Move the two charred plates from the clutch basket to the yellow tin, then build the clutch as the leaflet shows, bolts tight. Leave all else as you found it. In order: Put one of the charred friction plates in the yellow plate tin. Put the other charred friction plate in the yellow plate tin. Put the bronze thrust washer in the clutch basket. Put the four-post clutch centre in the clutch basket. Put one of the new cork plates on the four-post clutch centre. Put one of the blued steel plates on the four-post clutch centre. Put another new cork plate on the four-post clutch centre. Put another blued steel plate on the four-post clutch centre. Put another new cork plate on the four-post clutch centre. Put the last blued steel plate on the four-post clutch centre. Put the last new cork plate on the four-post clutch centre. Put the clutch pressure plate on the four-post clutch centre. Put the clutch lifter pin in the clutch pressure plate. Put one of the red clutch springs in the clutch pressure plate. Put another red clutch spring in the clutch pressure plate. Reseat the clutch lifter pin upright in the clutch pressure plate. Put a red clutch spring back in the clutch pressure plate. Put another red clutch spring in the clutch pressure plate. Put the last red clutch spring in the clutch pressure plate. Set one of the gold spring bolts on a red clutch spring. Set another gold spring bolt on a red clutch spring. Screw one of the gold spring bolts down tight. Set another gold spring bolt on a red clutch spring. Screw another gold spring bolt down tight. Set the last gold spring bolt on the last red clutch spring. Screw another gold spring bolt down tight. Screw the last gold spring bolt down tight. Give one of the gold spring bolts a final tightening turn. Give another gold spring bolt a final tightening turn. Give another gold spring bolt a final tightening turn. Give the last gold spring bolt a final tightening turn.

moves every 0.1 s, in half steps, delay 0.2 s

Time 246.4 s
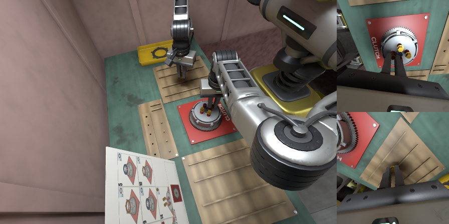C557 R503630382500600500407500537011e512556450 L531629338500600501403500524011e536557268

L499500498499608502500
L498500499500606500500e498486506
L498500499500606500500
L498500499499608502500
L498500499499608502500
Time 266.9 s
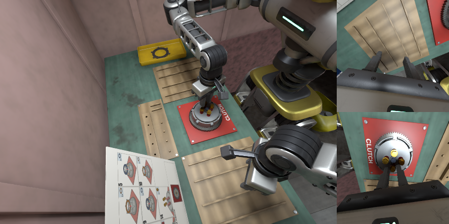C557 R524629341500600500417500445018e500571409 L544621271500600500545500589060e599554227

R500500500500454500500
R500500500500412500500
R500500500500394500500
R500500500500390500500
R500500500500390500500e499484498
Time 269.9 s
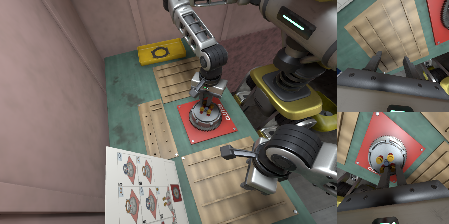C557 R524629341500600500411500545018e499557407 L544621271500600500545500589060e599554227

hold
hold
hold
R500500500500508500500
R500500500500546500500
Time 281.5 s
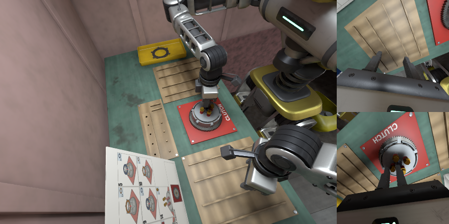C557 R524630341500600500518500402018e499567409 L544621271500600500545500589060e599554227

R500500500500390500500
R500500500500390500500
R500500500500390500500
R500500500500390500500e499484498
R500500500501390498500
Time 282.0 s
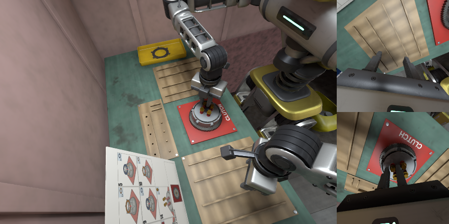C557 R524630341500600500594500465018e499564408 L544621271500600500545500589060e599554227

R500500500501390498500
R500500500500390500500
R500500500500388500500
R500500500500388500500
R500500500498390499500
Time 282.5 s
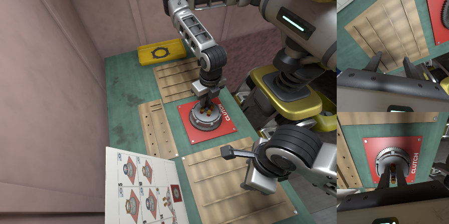C557 R524630341500600501570500571018e499561407 L544621271500600500545500589060e599554227

R500498500498390499500e501488498
R500498500500398500500
R500500500500432500500
R500502500500470500500
R500500500500490500500
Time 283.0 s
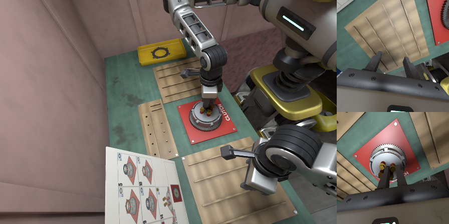C557 R524630341500600500498500600018e499559407 L544621271500600500545500589060e599554227

hold
hold
R500500500500502500482
hold
hold
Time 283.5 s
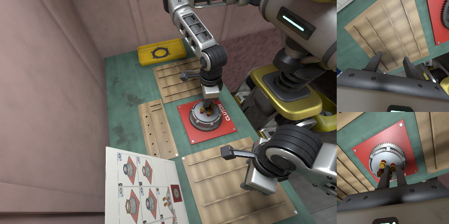C557 R524630341500600500494500600011e499559407 L544621271500600500545500589060e599554227

hold
R500500500500506500500
R500500500500542500500
R500500500500582500500
R500500500500600500500
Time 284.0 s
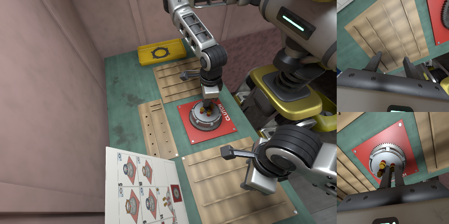C557 R524630341500600500507500600011e499559407 L544621271500600500545500589060e599554227

R500500500500602500500e500502500
R500500500500602500500
R500500500500602500500
R500500500500602500500
R500500500500602500500
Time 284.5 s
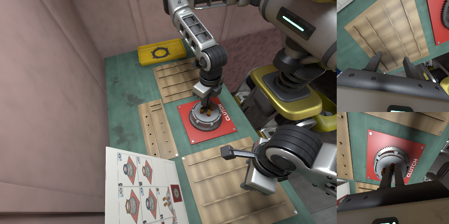C557 R524630341500600500585500552011e499561408 L544621271500600500545500589060e599554227

R500500500500602500500
R500500500500602500500
R500500500500602500500e500502500
R500500500500604500500
R500500500500604500500
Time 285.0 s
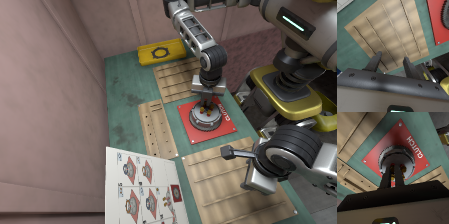C557 R524630341500600500592500460011e499563408 L544621271500600500545500589060e599554227

R500500500500602500500
R500500500500602500500
R500500500500604500500
R500500500500604500500
R500500500500602500500
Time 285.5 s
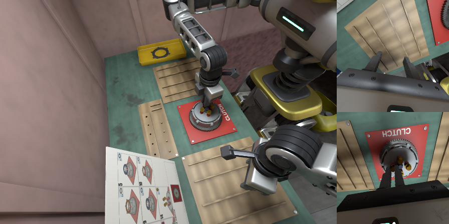C557 R524630341500600500519500402011e499567409 L544621271500600500545500589060e599554227

R500500500500602500500e502510501
R500500500500602500500
R500500500500592500500
R500500500500580500500
R500500500500566500500e506530502
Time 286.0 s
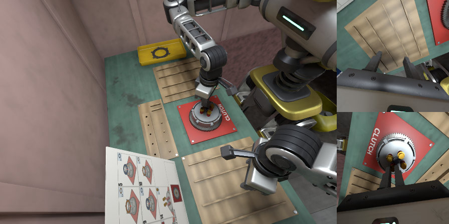C557 R524630341500600500434500425011e500570409 L544621271500600500545500589060e599554227

R500500500500538500500e508536502
R500500500500514500500
hold
hold
R500500500500500500510
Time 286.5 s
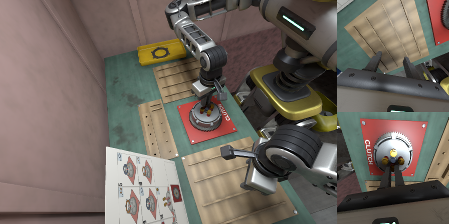C557 R524630341500600500414500449011e501575410 L544621271500600500545500589060e599554227

R500500500500500500507
hold
hold
R500498500501496498500
R500490500501482498500
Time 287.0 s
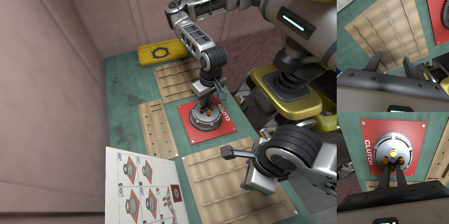C557 R524630341500600500414500449018e501575410 L544621271500600500545500589060e599554227

R501484498500468500500
R503484490500460500500
R506490479500460500500
R511496461500462500500
R513500454500462500500
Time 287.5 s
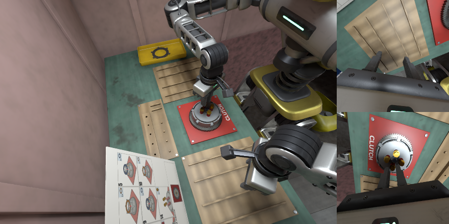C557 R525627338500600500434500425018e500573407 L544621271500600500545500589060e599554227

R510502463500462500500
R506502479500452500500
R502502492498426499500
R501500498498402499500
R500500500500392500500
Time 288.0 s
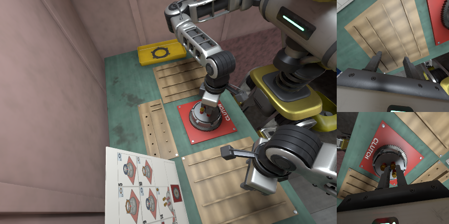C557 R527627331500600500473500404018e501572398 L544621271500600500545500589060e599554227

R500500500500390500500
R498500499500390500500
R500500500498390499500
R500500500498390499500
R499500502500390500500
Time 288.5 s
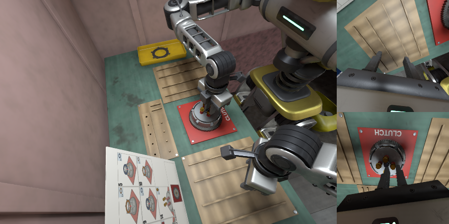C557 R527627331500600500569500427018e500568398 L544621271500600500545500589060e599554227

R500500500500390500500
R501500498500390500500
R500500500500390500500
R500500500500390500500
R500502500501390498500
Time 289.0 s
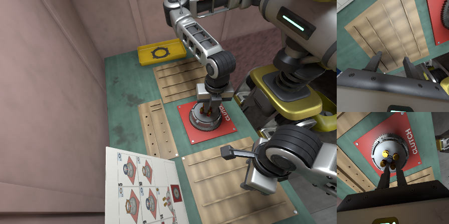C557 R527627331500600500598500522018e500566398 L544621271500600500545500589060e599554227

R500504500501390498500
R500504500500390500500
R500504500500390500500
R500504500500388500500
R500504500498388499500e501488498
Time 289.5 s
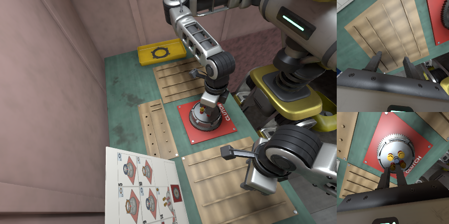C557 R527628331500600500531500595018e500564397 L544621271500600500545500589060e599554227

R500504500498390499500
R500504500500390500500
R500504500500390500500
R500504500500396500500
R500504500500410500500
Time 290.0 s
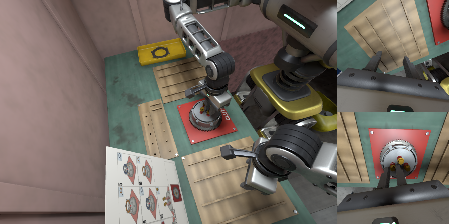C557 R527629331500600500433500575018e500561397 L544621271500600500545500589060e599553227

R500504500500432500500
R500502500500464500500
hold
hold
R500500500500500500482
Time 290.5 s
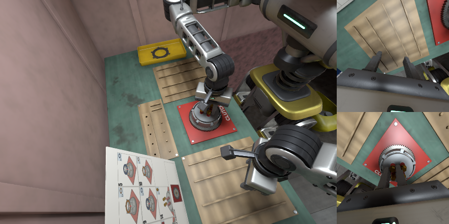C557 R527630331500600500405500533018e500561397 L544621271500600500545500589060e599553227

hold
hold
hold
R498500499500514500500
R498500499500556500500
R498500499500592500500
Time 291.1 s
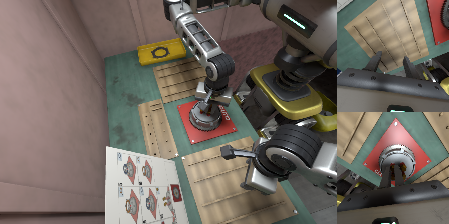C557 R527630331500600500406500534011e500561397 L544621271500600500545500589060e599553227

R498500499500606500500
R500500500500610500500
R500500500500610500500
R500500500500610500500
R498500499500610500500e500506500
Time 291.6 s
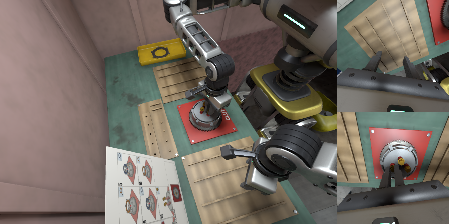C557 R527630331500600500466500594011e500564397 L544621271500600500545500589060e599553227

R498500499500610500500
R498500499500610500500
R500500500500610500500
R500500500500610500500
R500500500500610500500
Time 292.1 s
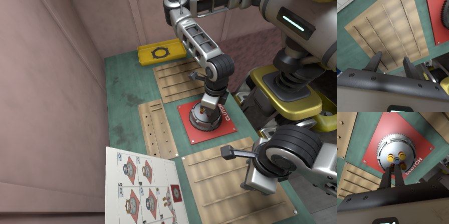C557 R527630331500600500563500577011e500566398 L544621271500600500545500589060e599554227

R498500499500610500500
R498500499500610500500
R500500500500610500500
R500500500502610501500e500504500
R498500499502610501500
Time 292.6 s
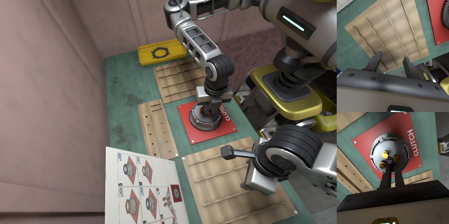C557 R527630331500600500599500486011e500570398 L544621271500600500545500589060e599554227

R498500499500612500500
R498500499500612500500
R500500500500598500500
R499500502500558500500
hold
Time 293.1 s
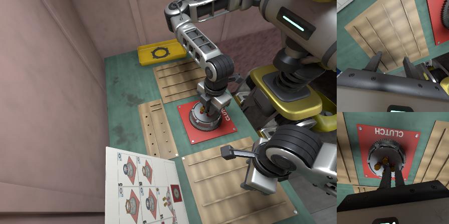C557 R527630331500600500541500409012e501573398 L544621271500600500545500589060e599554227

R500500500
hold
R500500500502502501510
R500500500502502501506
R500500500500500500500
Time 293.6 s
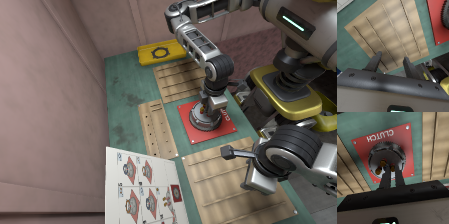C557 R527630331500600500526500403021e501573398 L544621271500600500545500589060e599554227

hold
R500498500500496500500
R500490500500480500500
R499482502500466500500
R495484505500462500500
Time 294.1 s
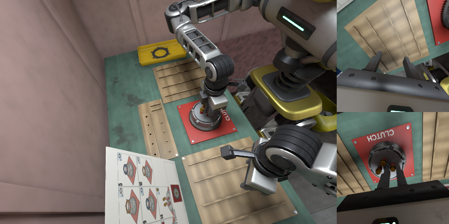C557 R527629331500600500532500405018e501572398 L544621271500600500545500589060e599554227

R488490507500462500500
R475496514500462500500
R470500517500462500500
R477502514500462500500
R488502507500452500500
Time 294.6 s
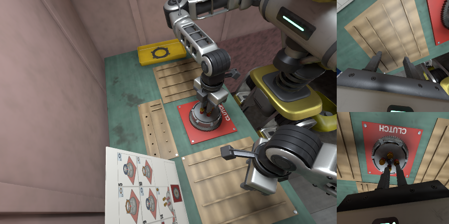C557 R522626334500600500563500423018e500569402 L544621271500600500545500589060e599554227

R495502503500426500500
R498500501500402500500
R500500500500392500500
R500500500500390500500
R500500500501388498500
